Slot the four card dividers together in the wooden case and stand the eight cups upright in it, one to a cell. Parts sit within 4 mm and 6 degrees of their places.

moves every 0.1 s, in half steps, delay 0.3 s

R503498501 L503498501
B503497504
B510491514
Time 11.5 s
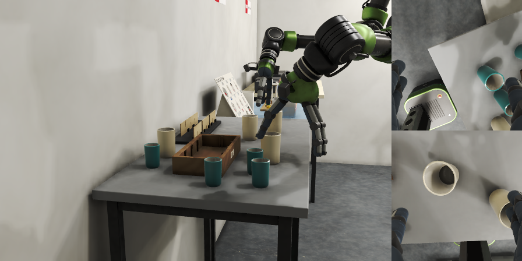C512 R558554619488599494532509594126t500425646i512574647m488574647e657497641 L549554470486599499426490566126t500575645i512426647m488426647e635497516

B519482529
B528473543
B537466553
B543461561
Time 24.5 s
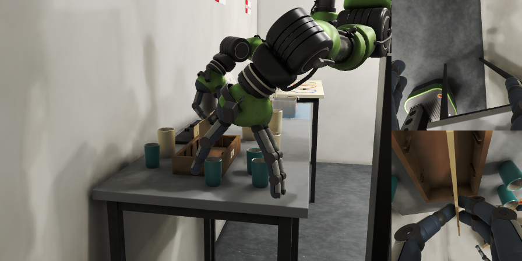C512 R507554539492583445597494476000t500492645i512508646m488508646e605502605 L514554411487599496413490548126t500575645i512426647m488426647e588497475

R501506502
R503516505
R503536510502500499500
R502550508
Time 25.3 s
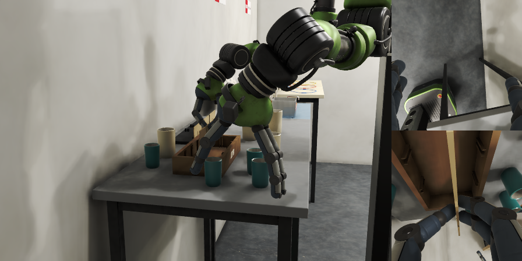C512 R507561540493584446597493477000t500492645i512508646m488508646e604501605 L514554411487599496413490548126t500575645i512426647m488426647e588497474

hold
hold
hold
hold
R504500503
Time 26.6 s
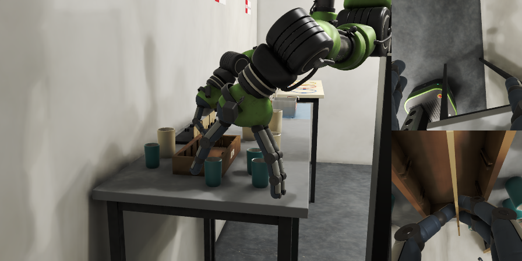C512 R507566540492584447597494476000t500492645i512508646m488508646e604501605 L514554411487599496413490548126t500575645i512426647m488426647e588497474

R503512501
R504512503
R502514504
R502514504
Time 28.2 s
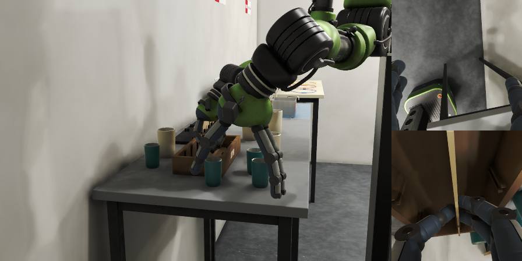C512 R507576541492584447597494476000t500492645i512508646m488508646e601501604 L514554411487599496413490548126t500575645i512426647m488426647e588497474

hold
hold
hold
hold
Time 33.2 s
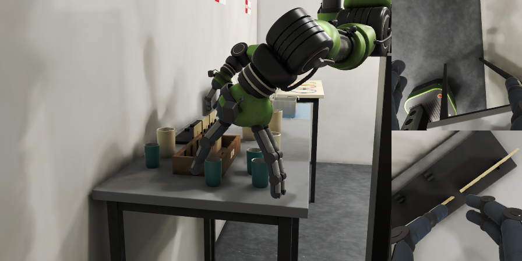C512 R515565659471592525571503571023t500479645i512519647m488519647e612502607 L514554411487599496413490548126t500575645i512426647m488426647e588497474

R502504573509586495500
R502502564512572496500
R501500545511550499500
R501498529508530498500
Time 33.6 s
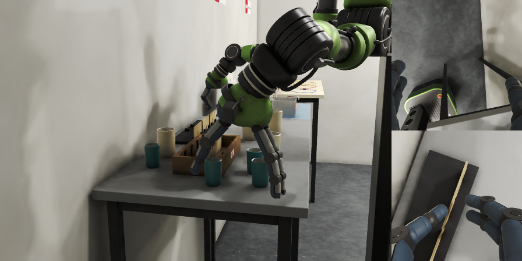C512 R516566676495594534599501512023t500479645i512519647m488519647e607502611 L514554411487599496413490548126t500575645i512426647m488426647e588497474

R502500512504514500500
hold
R503500501502502499500
hold
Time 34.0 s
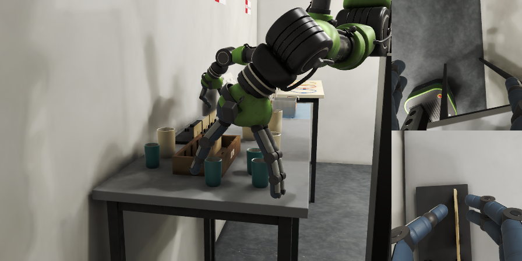C512 R517567685509592539597500477023t500479645i512519647m488519647e601501614 L514554411487599496413490548126t500575645i512426647m488426647e588497474

hold
hold
hold
hold
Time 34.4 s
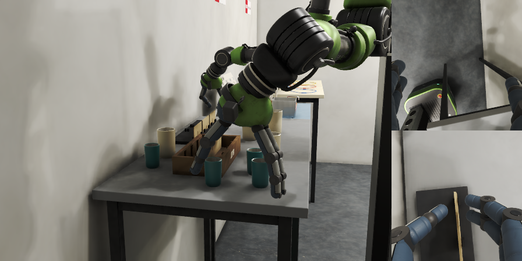C512 R517567685510591540597500475023t500479645i512519647m488519647e601501615 L514554411487599496413490548126t500575645i512426647m488426647e588497474

hold
R504500500
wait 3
R500506500t500504500i500496500m500496500
R498514501i500495500m500495500
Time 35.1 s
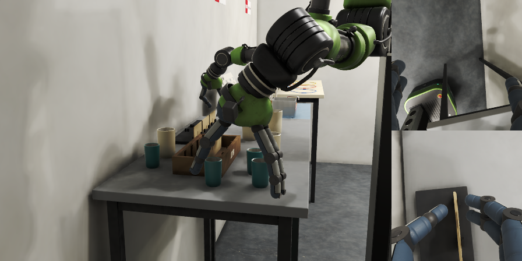C512 R517567685510591540597500475023t500479645i512519647m488519647e601501614 L514554411487599496413490548126t500575645i512426647m488426647e588497474

R498528501t500504500i500495500m500495500
R498538501t500504500i500495500m500495500
R500538500498498501500t500504500i500495500m500495500
R501526502t500504500i500495500m500495500
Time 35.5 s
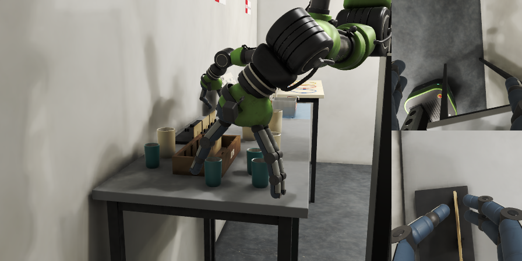C512 R516568685510591540597500475016t500483645i512516647m488516647e600501615 L514554411487599496413490548126t500575645i512426647m488426647e588497474

R503514501t500505500i500495500m500495500
R503504501t500505500i500495500m500495500
Rt500505500i500495500m500495500
Rt500502500i500496500m500496500
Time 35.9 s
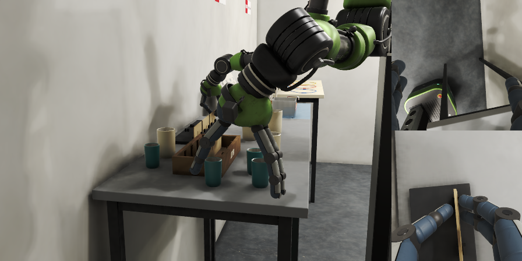C512 R516574685510591539597500476006t500487645i512510647m488510647e599501616 L514554411487599496413490548126t500575645i512426647m488426647e588497474

Rt500503498i500498498m500497498
Rt500506497i500496497m500495497
R501494502t500509496i500494497m500494497
R501484502
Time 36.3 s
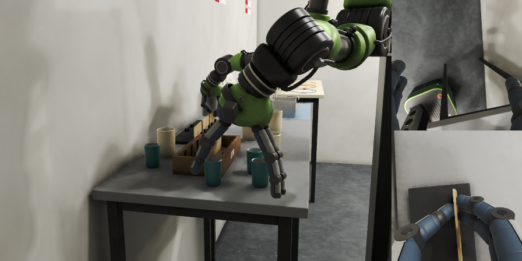C512 R516574685510591539597500476000t500490646i512507647m488507648e599501616 L514554411487599496413490548126t500575645i512426647m488426647e588497474

R502462499
R502442495500498500500t500507497
R500422478502492499500m500493497
R498416454502484499500
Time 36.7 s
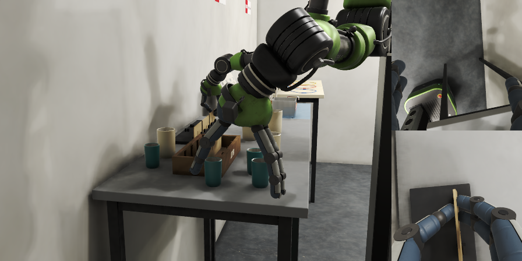C512 R516573685510591539597500476000t500491645i512507646m488507647e599501616 L514554411487599496413490548126t500575645i512426647m488426647e588497474

R496426419502472499500
R494444388501460497500
R492468367503452496500
R492486358504448498500
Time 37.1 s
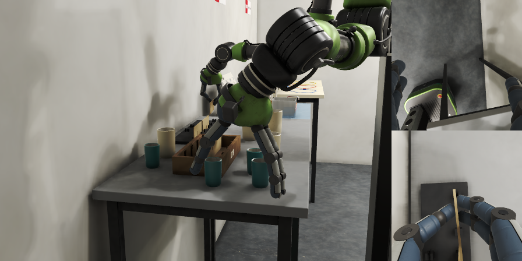C512 R516562682508591540598500480000t500491645i512507646m488507647e603501613 L514554411487599496413490548126t500575645i512426647m488426647e588497474

R492498353504446498500
R492502353504446498500
R490502354502446499500
R490502354502446499500
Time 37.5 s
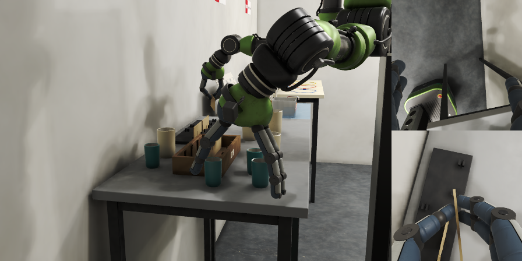C512 R514554657497590543599498510000t500491645i512507646m488507647e613502607 L514554411487599496413490548126t500575645i512426647m488426647e588497474

R490502354503446501500
R492502353503446501500
R492502353503446501500
R490502354503446501500
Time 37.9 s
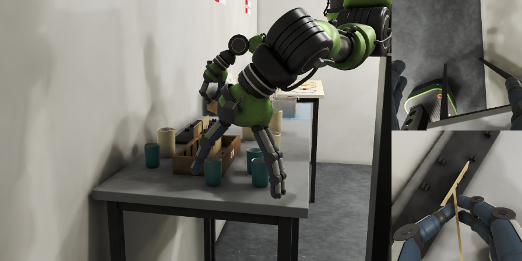C512 R512554634485589543592497538000t500491645i512507646m488507647e622501607 L514554411487599496413490548126t500575645i512426647m488426647e588497474

R490506354503446501500
R488512355503446501500
R490520354501446502500
R489524357501446502500
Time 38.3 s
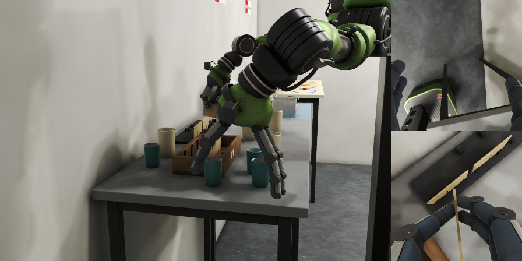C512 R509554605470588538573495569000t500491645i512507646m488507647e624501610 L514554411487599496413490548126t500575645i512426647m488426647e588497474

R491526370501450502500
R491524387501458502500
R495518421500470500500
R498510452498482501500
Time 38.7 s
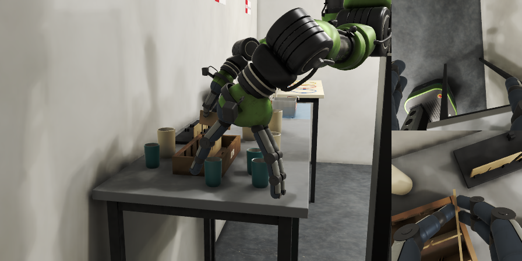C512 R507558580459587528547494588000t500491645i512507647m488507647e619501612 L514554411487599496413490548126t500575645i512426647m488426647e588497474

R499504480
hold
hold
hold
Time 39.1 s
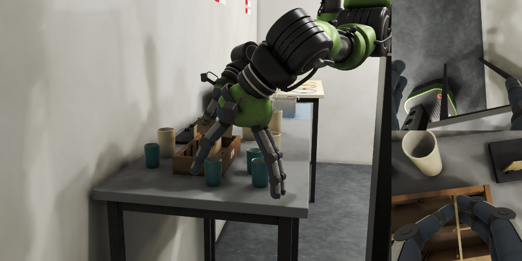C512 R506561566454586521531493595000t500491645i512507647m488507647e614502610 L514554411487599496413490548126t500575645i512426647m488426647e588497474

hold
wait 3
R501500502500498500500
R502500504501498497500
R502504504
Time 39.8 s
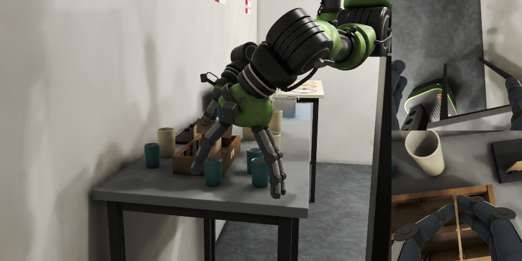C512 R506561566454586521531494595000t500491645i512507647m488507647e613502610 L514554411487599496413490548126t500575645i512426647m488426647e588497474

R504508503
R503512501
R503512501
R501514502499498498500
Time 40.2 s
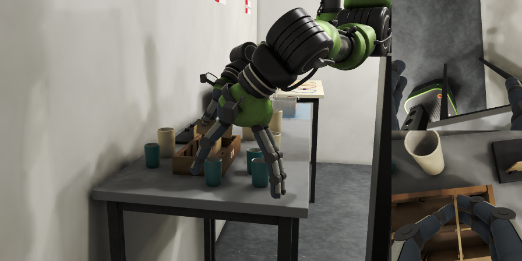C512 R506561566455587521530493595000t500491645i512507647m488507647e613502610 L514554411487599496413490548126t500575645i512426647m488426647e588497474

R501514502498498496500
R499512503497500495500
R499512503496500493500
R499512503498500492500
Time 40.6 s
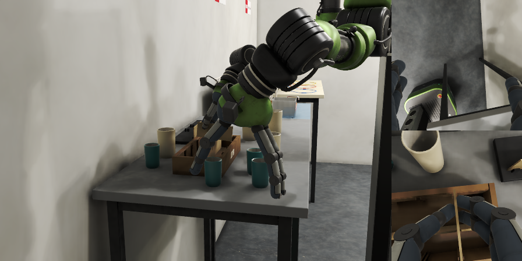C512 R506563566455587520530493595000t500491645i512507647m488507647e613502609 L514554411487599496413490548126t500575645i512426647m488426647e588497474

R499512503498500492500
R499512503498500492500
R497512504498500492500
R497512504496500493500
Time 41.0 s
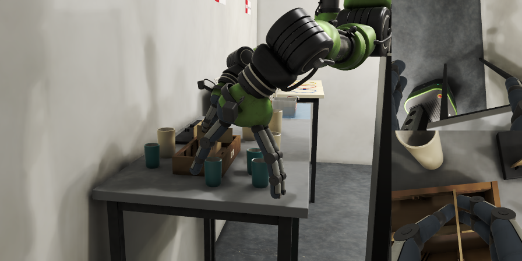C512 R505566566459589519529493595000t500491645i512507647m488507647e611502608 L514554411487599496413490548126t500575645i512426647m488426647e588497474

R499512503
R501514502499500498500
R503512501
R503512501
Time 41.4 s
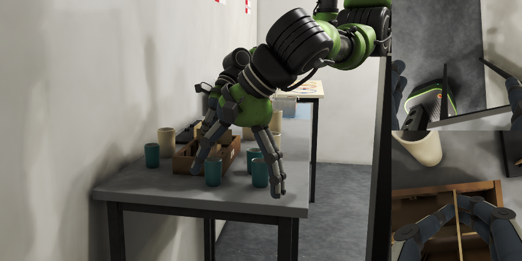C512 R505568566463591518529493596000t500491645i512507647m488507646e608502607 L514554411487599496413490548126t500575645i512426647m488426647e588497474

R503514501
R501514502
R501512502
R502512504
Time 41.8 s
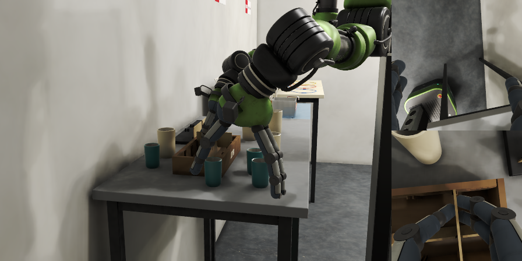C512 R505571566464592518529493596000t500491645i512507647m488507646e608502607 L514554411487599496413490548126t500575645i512426647m488426647e588497474

R502514504
R501514502
R501512502
R501508502
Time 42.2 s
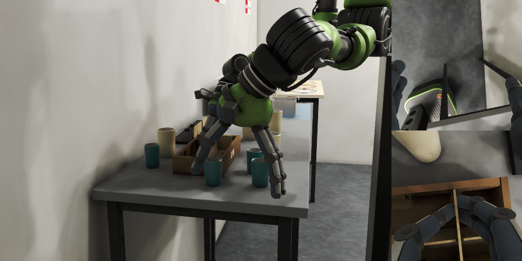C512 R505574566464592518529493596000t500491645i512507647m488507646e607502607 L514554411487599496413490548126t500575645i512426647m488426647e588497474

R501498502
hold
hold
hold
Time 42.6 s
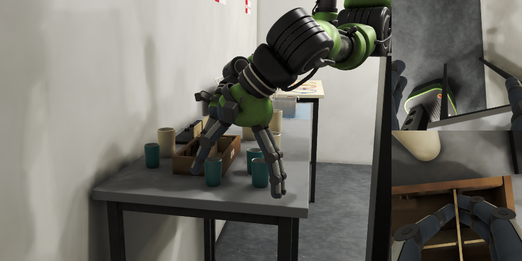C512 R505575566463591518529493596000t500492645i512507647m488507646e607502607 L514554411487599496413490548126t500575645i512426647m488426647e588497474

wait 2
R501498502t500506497m500494497
R501496502t500503499i500497499m500497499
Rt500499500i500501500m500501500
R501496502t500498500i500502500m500502500
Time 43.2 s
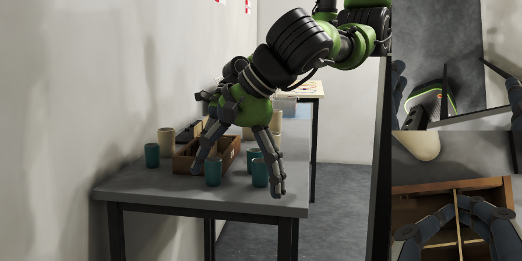C512 R505575566464591518529493596000t500491645i512507647m488507646e607502607 L514554411487599496413490548126t500575645i512426647m488426647e588497474

R501490502t500497500i500503500m500503500
R502480504t500496500i500504500m500504500
R504466507498502501500t500491500i500510500m500510500
R504456516494508501500m500510500
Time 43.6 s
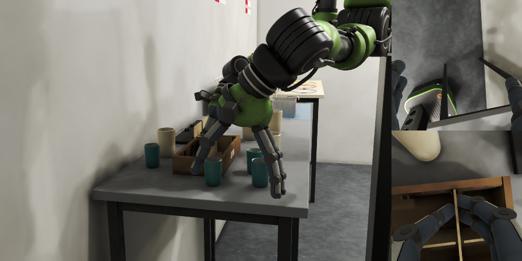C512 R505575566464592518529493596001t500490645i512508647m488508647e607502607 L514554411487599496413490548126t500575645i512426647m488426647e588497474

R504462543482520500500t500494500i500507500
R502474573468536499500
R501488610453554497500
R501496637444570493500
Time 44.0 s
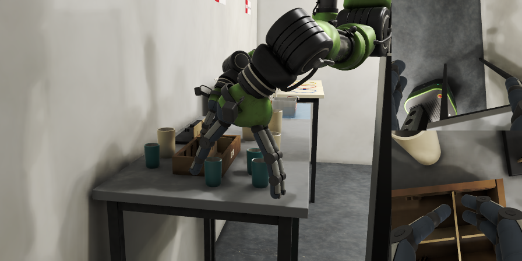C512 R505570567464592517530494595017t500482645i512516647m488516646e609502607 L514554411487599496413490548126t500575645i512426647m488426647e588497474

R502500652440578488500
R500498656440580484500
R500498656439582478500
R500500657442582471500
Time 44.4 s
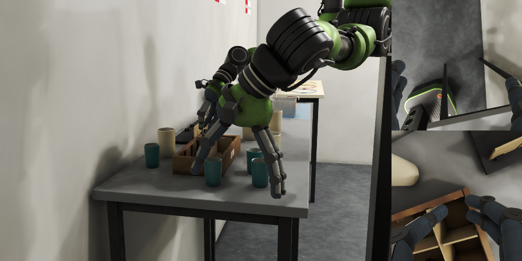C512 R505567580468595506551512585023t500480645i512519647m488520647e616502609 L514554411487599496413490548126t500575645i512426647m488426647e588497474

R500500657444580466500
R501502655448578461500
R500500644455572460500
R502500625462562461500
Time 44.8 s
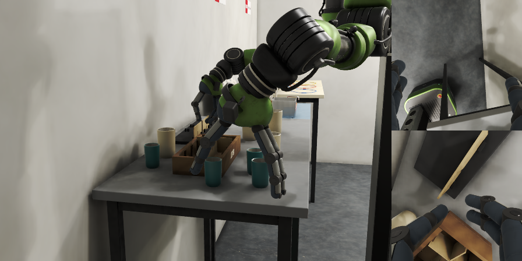C512 R505566609477595480589529536023t500480645i512520647m488520647e615502607 L514554411487599496413490548126t500575645i512426647m488426647e588497474

R501500589475544470500
R503500553485526481500
R503500523
R502498508
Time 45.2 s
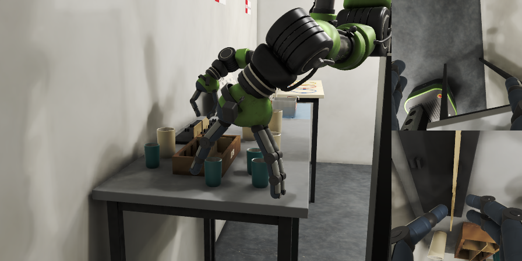C512 R505567634486590460599510487023t500480645i512520647m488520647e604501612 L514554411487599496413490548126t500575645i512426647m488426647e588497474

hold
R500498500502500499500
hold
R501500502
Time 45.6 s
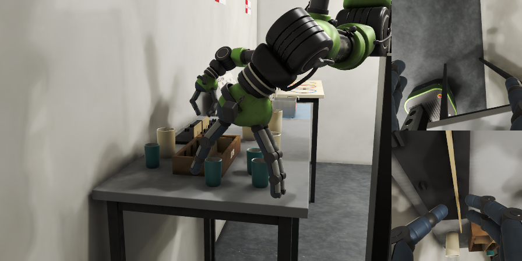C512 R505567641488589455597500475023t500480645i512520647m488520647e600501615 L514554411487599496413490548126t500575645i512426647m488426647e588497474

Rt500503500i500495500m500496500
R503506501t500504500m500495500
R503514501i500494500m500495500
R503530501t500504501i500494500m500495500
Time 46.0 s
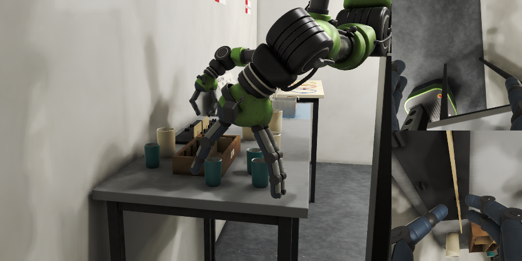C512 R505567641489589456597500475023t500480645i512520647m488520647e600501615 L514554411487599496413490548126t500575645i512426647m488426647e588497474

R503540501t500504501i500494500m500495500
R503540501t500505500i500494500m500495500
R503528501t500506500i500494500m500495500
R503516501t500506500i500494500m500495500
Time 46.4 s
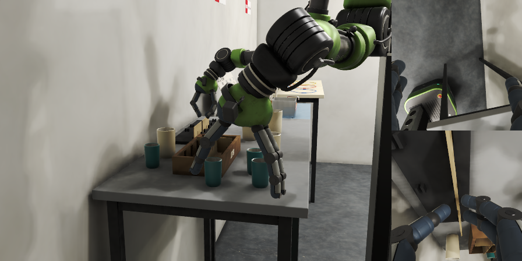C512 R505568641489589456597500475014t500483645i512514647m488515647e599501616 L514554411487599496413490548126t500575645i512426647m488426647e588497474

Rt500505500m500495500
Rt500502499i500498499m500499500
Rt500504497i500495497m500498498
Rt500507496i500492496m500495497
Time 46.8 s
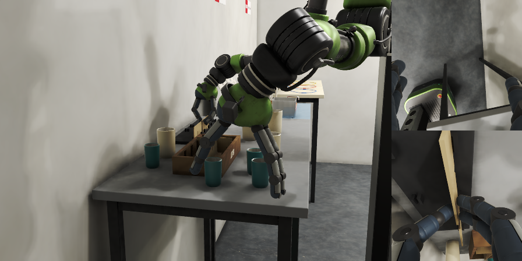C512 R505575641489589456597500475001t500490646i512507647m488509647e598501616 L514554411487599496413490548126t500575645i512426647m488426647e588497474

Rt500509496m500494497
R501492502m500495498
R503482501t500508497i500492497
R502460499501498502500
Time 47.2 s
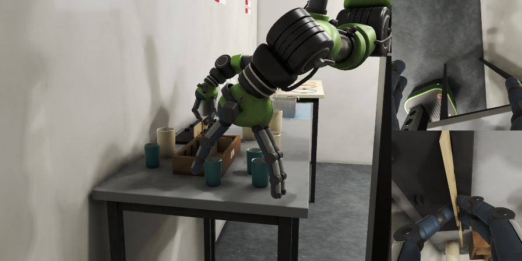C512 R505575641489589456597500475000t500491645i512507647m488507646e598501616 L514554411487599496413490548126t500575645i512426647m488426647e588497474

R503438496502494504500
R502424486504480512500
R501422472508466520500
R501442459512448532500
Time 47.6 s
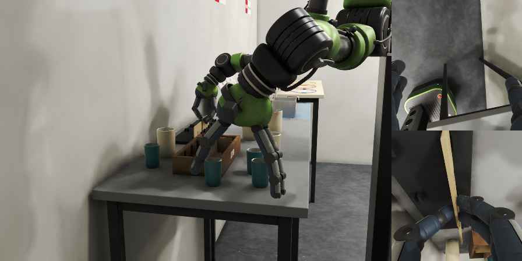C512 R505572641489589456597500476000t500491645i512507647m488507646e599501616 L514554411487599496413490548126t500575645i512426647m488426647e588497474

R501464450518434538500
R500484444519426542500
R499492442522424543500
R497496443522422543500
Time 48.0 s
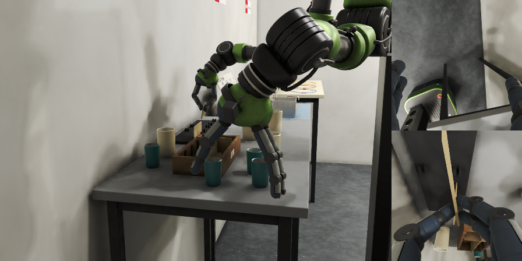C512 R505560637487590459599512493000t500491645i512506647m488507646e603501613 L514554411487599496413490548126t500575645i512426647m488426647e588497474

R499498442524422542500
R499500442526422541500
R499500442526422538500
R499500442528422537500
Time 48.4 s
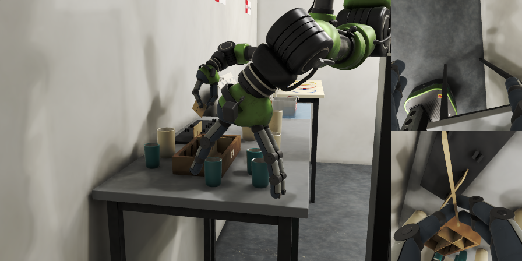C512 R504558627482591463586533540000t500491645i512506647m488507646e604501612 L514554411487599496413490548126t500575645i512426647m488426647e588497474

R499498442530422536500
R500498444532422535500
R500498444533422533500
R500498444534422530500
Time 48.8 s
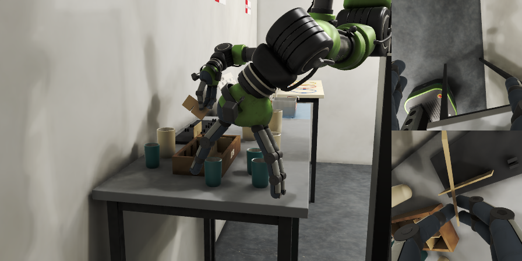C512 R504558616476592469547539579000t500491645i512506647m488507646e603501612 L514554411487599496413490548126t500575645i512426647m488426647e588497474

R501500441535422529500
R501498441535422529500
R501498441537422528500
R499498442538422525500
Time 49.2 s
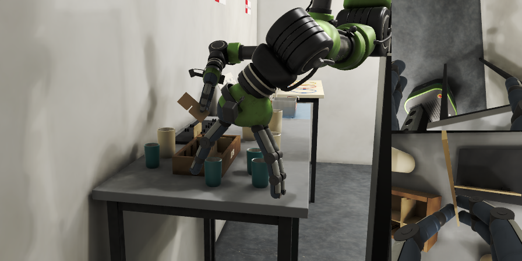C512 R503558607471592474504528596000t500491645i512506647m488507646e601501611 L514554411487599496413490548126t500575645i512426647m488426647e588497474

R499500442540422524500
R499498442541424524500
R502498443542424521500
R502498443544424520500
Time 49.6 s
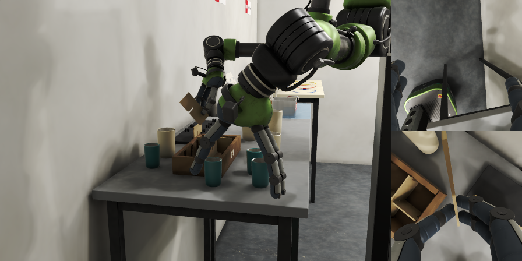C512 R503558595465592481450499587000t500491645i512506647m488507646e599501610 L514554411487599496413490548126t500575645i512426647m488426647e588497474

R499498442543424518500
R499500442545424517500
R499500442546424515500
R502502443548424514500
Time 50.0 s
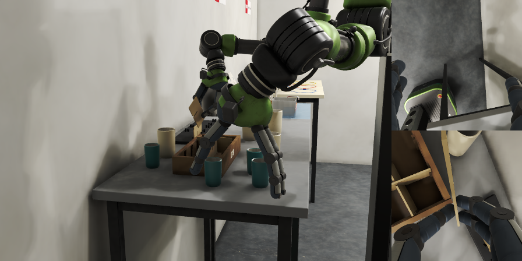C512 R503558585460591487419471551000t500491645i512506647m488507646e597501607 L514554411487599496413490548126t500575645i512426647m488426647e588497474

R499502442549426513500
R499504442549426513500
R502506443551426512500
R502506443552426509500
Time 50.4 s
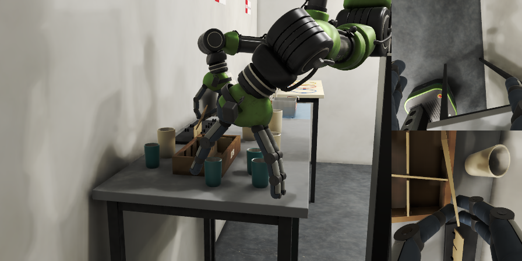C512 R502558576456590492410457506000t500491645i512506647m488507646e594500603 L514554411487599496413490548126t500575645i512426647m488426647e588497474

R500506444554426508500
R499504442553428506500
R500504444552430505500t500507497i500491496
R500504448549436504500
